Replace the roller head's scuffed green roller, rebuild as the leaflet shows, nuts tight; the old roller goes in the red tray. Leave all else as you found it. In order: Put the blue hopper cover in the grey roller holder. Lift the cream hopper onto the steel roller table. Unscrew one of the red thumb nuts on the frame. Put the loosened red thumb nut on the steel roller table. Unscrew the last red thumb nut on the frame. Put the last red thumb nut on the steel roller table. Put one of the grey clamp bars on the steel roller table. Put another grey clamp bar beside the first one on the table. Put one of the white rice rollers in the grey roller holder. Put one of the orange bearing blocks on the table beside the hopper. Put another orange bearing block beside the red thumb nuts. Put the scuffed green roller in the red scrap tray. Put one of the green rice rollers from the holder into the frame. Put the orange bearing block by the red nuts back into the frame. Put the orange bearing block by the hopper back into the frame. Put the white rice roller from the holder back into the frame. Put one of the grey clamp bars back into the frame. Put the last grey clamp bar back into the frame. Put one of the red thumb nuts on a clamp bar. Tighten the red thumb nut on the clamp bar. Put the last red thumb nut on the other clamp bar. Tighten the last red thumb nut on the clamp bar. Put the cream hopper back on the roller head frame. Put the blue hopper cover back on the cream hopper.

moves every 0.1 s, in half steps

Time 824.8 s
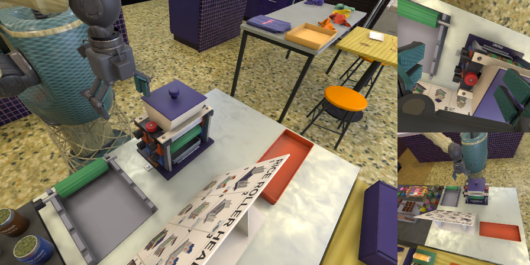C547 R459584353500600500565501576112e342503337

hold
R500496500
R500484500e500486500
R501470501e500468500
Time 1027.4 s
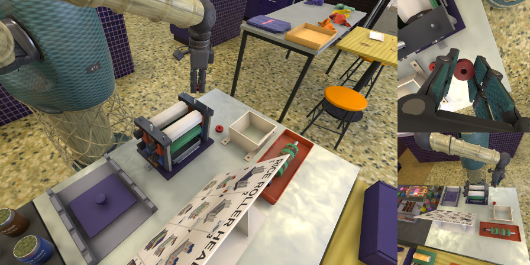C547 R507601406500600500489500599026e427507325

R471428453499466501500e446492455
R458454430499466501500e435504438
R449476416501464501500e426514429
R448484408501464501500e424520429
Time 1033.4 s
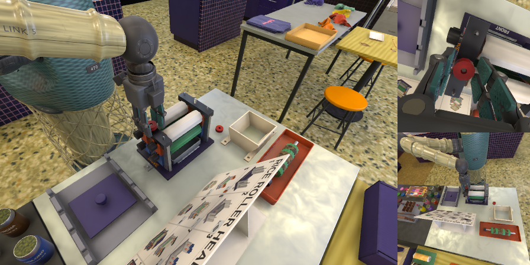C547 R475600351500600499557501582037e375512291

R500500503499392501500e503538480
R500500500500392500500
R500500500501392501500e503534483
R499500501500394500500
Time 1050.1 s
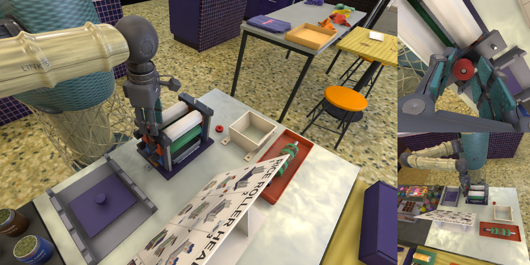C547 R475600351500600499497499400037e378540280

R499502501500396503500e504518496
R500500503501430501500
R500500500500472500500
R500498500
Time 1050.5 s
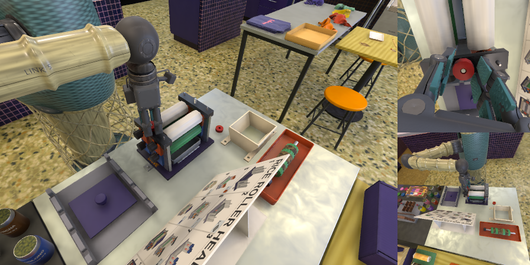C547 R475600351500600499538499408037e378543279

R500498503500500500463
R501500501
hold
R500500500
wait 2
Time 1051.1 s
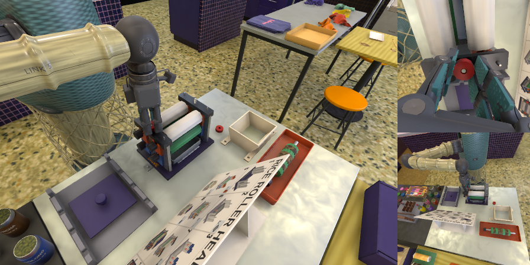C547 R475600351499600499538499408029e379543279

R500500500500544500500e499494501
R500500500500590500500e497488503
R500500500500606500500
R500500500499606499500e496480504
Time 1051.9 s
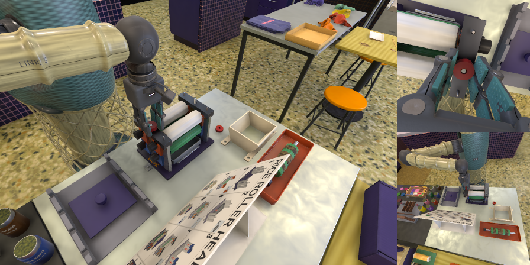C547 R475600351500600499427499432029e377535281

R499500501500606500500e498482507
R500500503500606500500
R500500503499606499500e498474510
R500500503499606499500
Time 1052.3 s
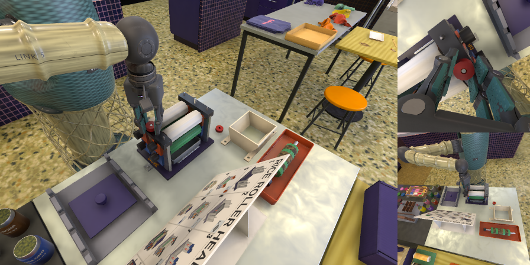C547 R475600351500600499401500514029e376530283

R500500503500606500500e497476508
R500500503500608500500
R501500501500608500500e497472511
R501498501499606499500e497474511
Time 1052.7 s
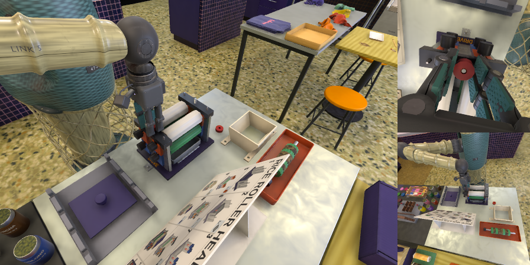C547 R474600351499600500441500581029e376524285

R501498501499606499500e500476511
R501498501499606499500
R501498501499606499500e498468516
R503498503499606499500
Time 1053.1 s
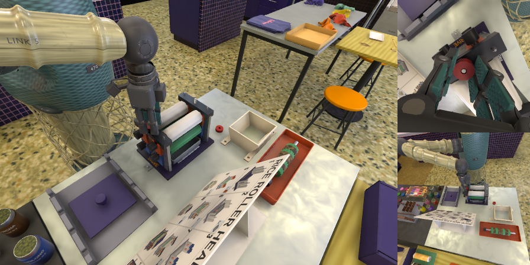C547 R474600351500600500516500599029e375519287

R501498501499606499500e500466520
R501498501497606500500e501468518
R503498500499608501500
R503498500499608499500e501460524
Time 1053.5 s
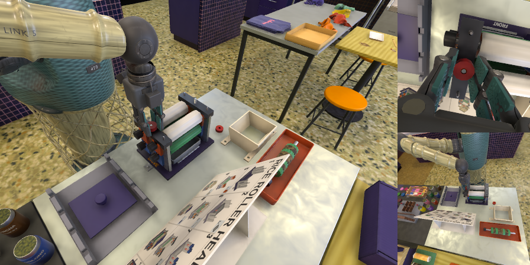C547 R474600351500600500582500558029e375511291

R503498500497608500500
R503498500500608500500e501458527
R503498500500610500500e499460528
R503498500499610501500e502456531
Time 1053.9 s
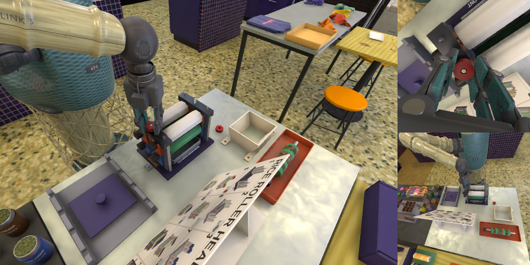C547 R474600351500600500600500491029e375503297

R503498500499608501500e504454535
R503498500497574500500
R501498499499532501500
R501498499500506500500
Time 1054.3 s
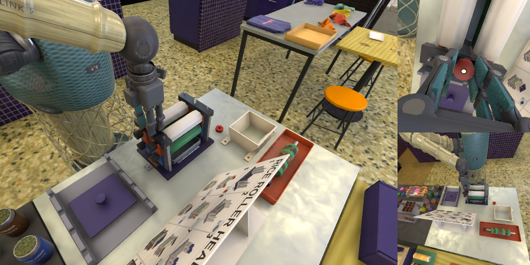C547 R475600351499600499574500433029e375496303

hold
R500498500500498500510
R500498500500498500508
hold
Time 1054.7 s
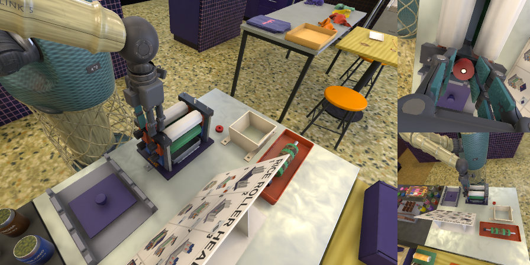C547 R475600351499600499574500433039e375496303

R501498501
R501500501500498500500
R501500501500466500500e499518484
R500500500500424500500e499536470
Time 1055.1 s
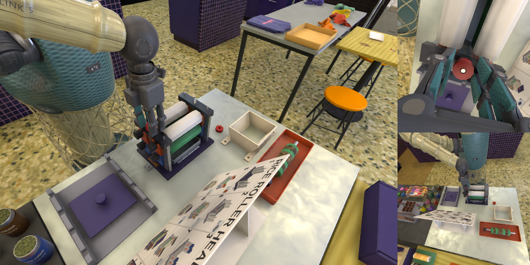C547 R475600351500600499580500440037e375497301

R499500499500400500500e498544466
R500500500500394500500e499544467
R500500503500396500500e501542472
R500500503500396500500e501540475
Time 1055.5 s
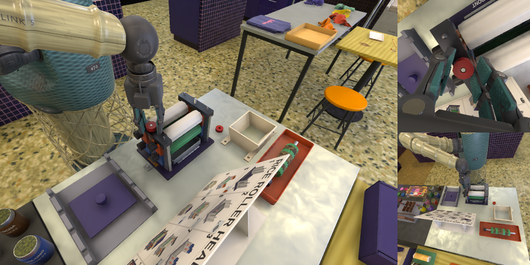C547 R475600351500600499599500512037e375506295

R500500500500394500500e499540476
R500500500500396500500e502538479
R500500500499394501500
R501500501499396501500e505534482
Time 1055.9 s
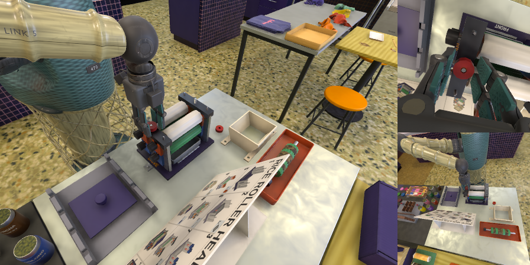C547 R475600351500600499561501579037e375514290

R501500501500396500500
R499502501501396501500e502536482
R499500501501396501500
R501500501500396500500e503532486
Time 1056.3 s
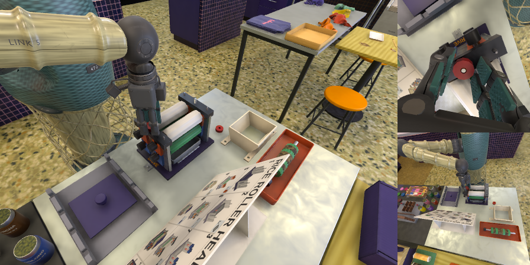C547 R475600351499600500488500599037e375521286

R501500501500394500500
R500500500500394500500e503528489
R500500500500396500500
R499500501500396500500e503530489
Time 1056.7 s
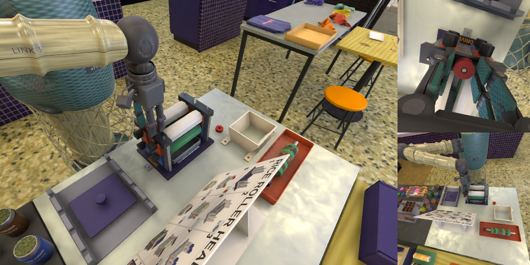C547 R475600351500600499421500562037e376527284

R500500503500396500500
R500500500500398500500e503526492
R500500500500430500500
R500500500500472500500
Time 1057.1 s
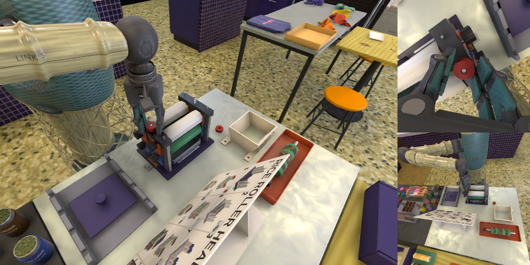C547 R475600351500600499400500502037e376532282

hold
R501498501500500500463
hold
hold
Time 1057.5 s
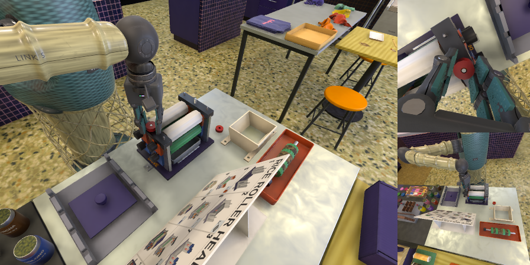C547 R475600351500600500400500496029e377532282

R501500501
hold
hold
R501500501500538500500
R501500501500576500500e500484506
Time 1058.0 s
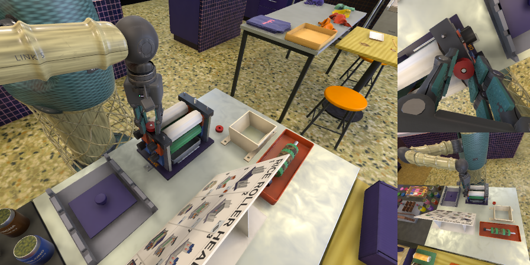C547 R475600351500600500400500499029e376531283

R501500501500590500500
R501500501500590500500e500480508
R501500501500590500500
R501500501500584500500e500482508
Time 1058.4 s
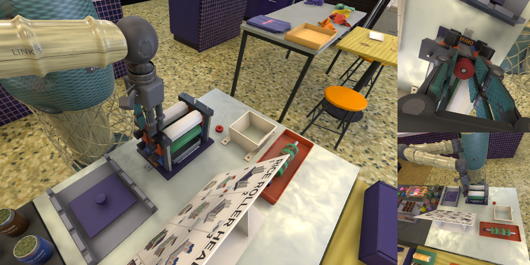C547 R475600351500600500426500567029e376527284

R501500501500554500500
hold
hold
hold
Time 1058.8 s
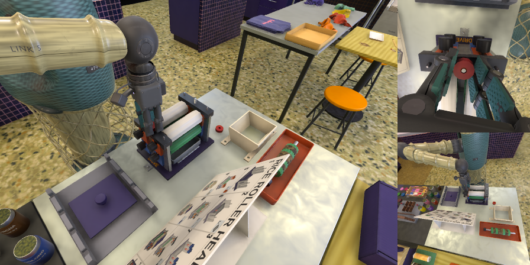C547 R475600351500600500444500583029e376525285

R501500501500538500500
R501500501500574500500e501480510
R501500501499590501500
R501500501499592501500e500476511
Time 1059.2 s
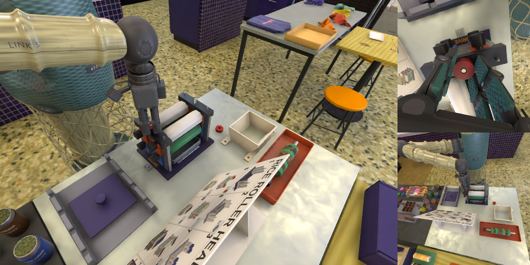C547 R474600351500600500483500598029e375521286

R501500501499596499500
R503500500499590499500e498476513
R501500501500554500500
R501500501500520500500
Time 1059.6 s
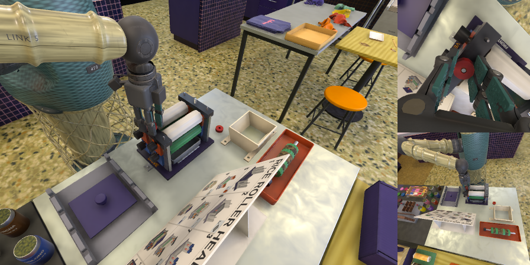C547 R475600351500600499538501592027e375517288

hold
hold
R501500501500546500500
R501500501500590500500e498470516
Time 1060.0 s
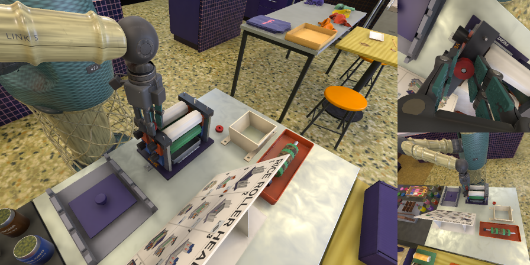C547 R475600351499600500550500587028e375516289

R501500501499608499500e498468518
R501498501499604499510
R501498501500572500509e500476514
hold
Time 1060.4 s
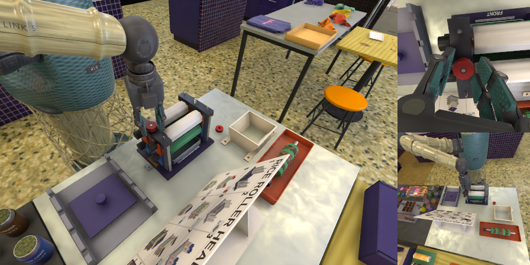C547 R475600351500600499592501539038e375510293

hold
hold
hold
hold
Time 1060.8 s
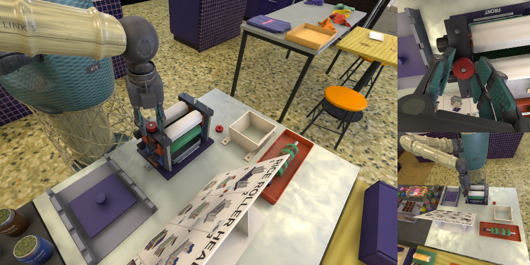C547 R475600351500600499593501536037e375510293

R500482500
R506462503500500500507
R532458525500494500500e528482518
R563468545500488500500e566482531
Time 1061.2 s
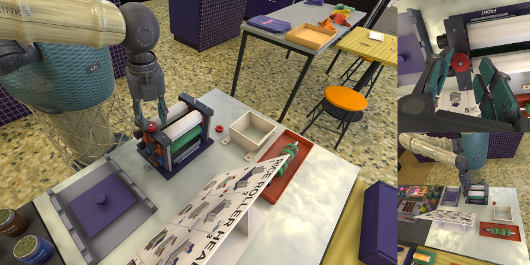C547 R476595352500600500593500536044e376507295

R585484557499484501500e591484540
R591498563500484500500e601492544
R589502564500486500500e600498546
R591504563501488499500e597502549
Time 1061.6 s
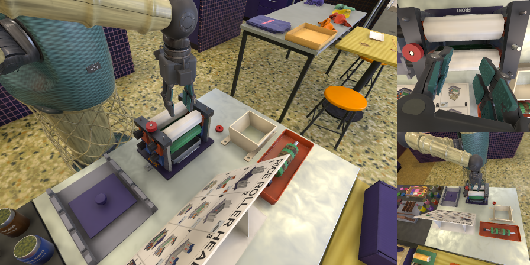C547 R496592366499600499588501548044e397505304

R592504564500486497500e595506550
R592504564500486497500e592510553
R591506563500486497500e589516556
R588514560501486499500e587522556
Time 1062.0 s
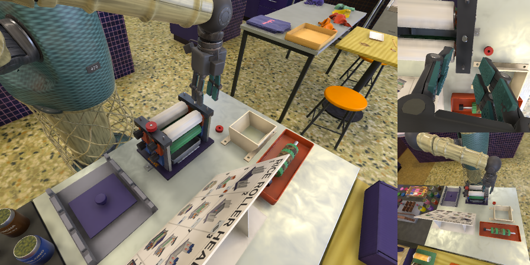C547 R516593380499600499583501556044e418507316

R574542551500486500500e578532544
R557572537499486499500e569542531
R541596525500486497500e555550517
R527604516500486497500e544554508
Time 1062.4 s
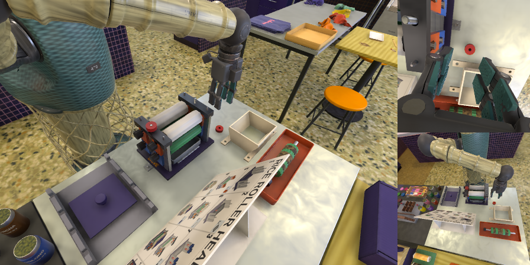C547 R529606389499600499576501565044e433515324

R515610510500486497500e538558502
R510608507501486499500e534556501
R507594504500488500500e527548499
R504570501499492499500e518536499
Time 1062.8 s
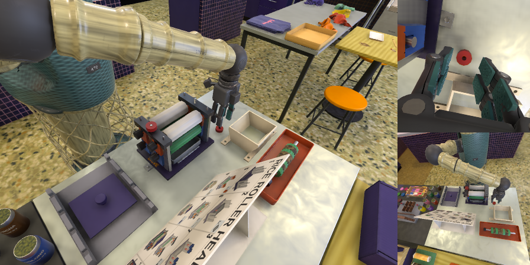C547 R532629391499600500569501572044e441527325

R500538500
R497512500501498499500
hold
hold
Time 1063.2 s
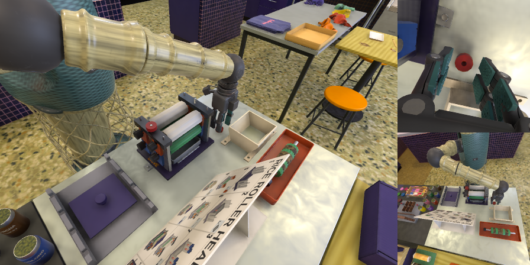C547 R532634391500600500568500573044e442530324

R501518501
R501536501
R500538500
R500524500
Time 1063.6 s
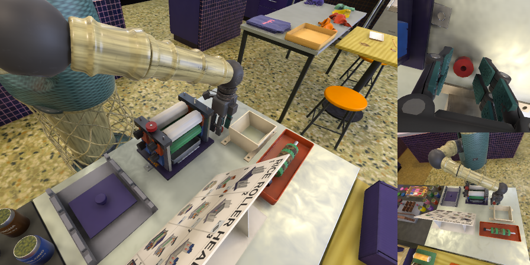C547 R532639391500600500568500573044e443532325

hold
R500502500
R500500500500500500460
R500500500500500500460
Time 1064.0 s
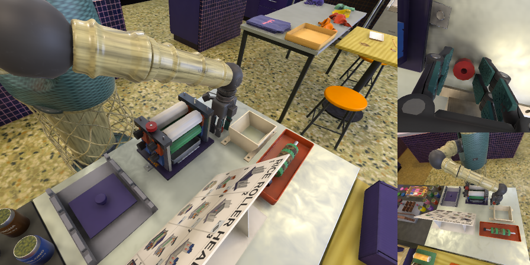C547 R532641390500600500568500573044e444533325

R500500500500500500461
Re500504497
hold
hold
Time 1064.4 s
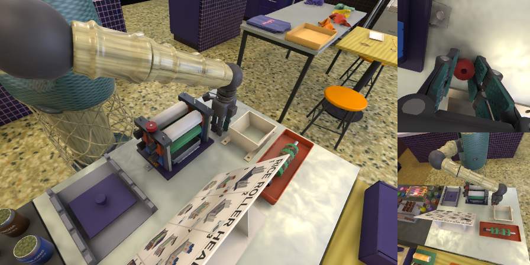C547 R532641390500600500568500573027e444533325

hold
R500492503
R500480503500498500500
R500458500500484500500e490486496
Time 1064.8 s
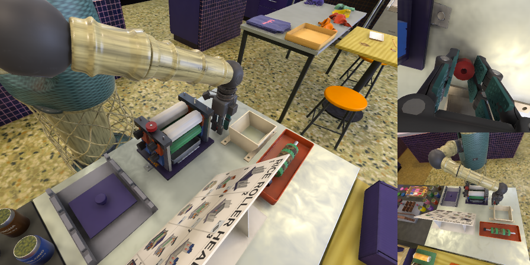C547 R532639391500600500567500574026e443532325

R499440499500470500500e485484490
R497430500500462500500e482482490
R497430500499462501500e483482491
R494430500499462501500
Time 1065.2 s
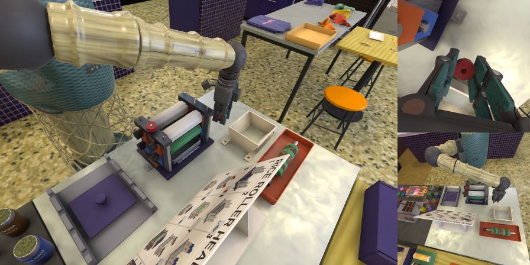C547 R531623390500600499543501590026e440528323

R490432498500462500500
R484432498500460500500e476480487
R483432497500460500500e476484484
R482434495501462501500e475482485
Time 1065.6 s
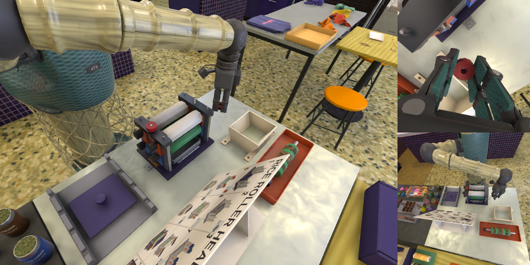C547 R528610390500600499519501598026e435523320

R480434497501462501500e475482485
R473436495500462500500e472484482
R465442492500462500500e469484480
R454454489499462501500e462488472
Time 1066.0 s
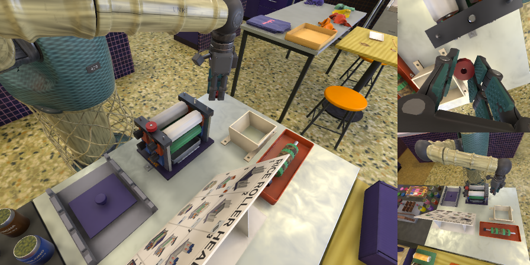C547 R521595388500600500486500599026e428519316

R446462488499460501500
R444468488500460500500
R442472489501462501500
R451490489500462503500e468510470
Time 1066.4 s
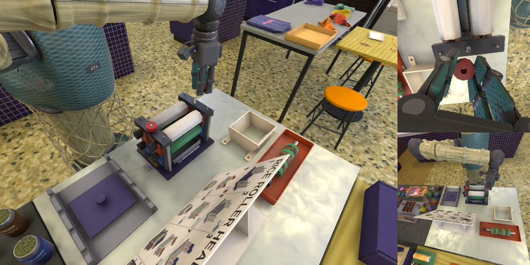C547 R509589385501600500458500591026e418517309

R465508492500464503500e481520474
R483522497500478503500e493518484
R496526499e502514493
R501520501
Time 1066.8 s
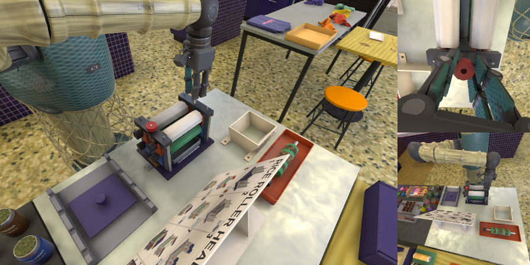C547 R506593384499600500446500584026e416521305

R501512501
hold
hold
hold
R500504503500500497500
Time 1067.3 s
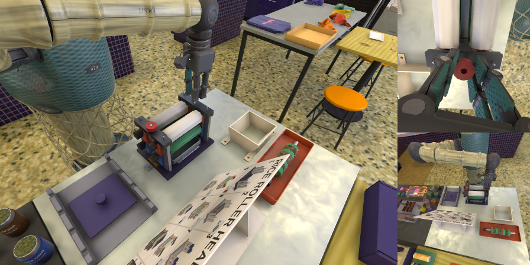C547 R506594384499600500446500584026e417521305

R500510503
R499516501
R500520500
R500520500
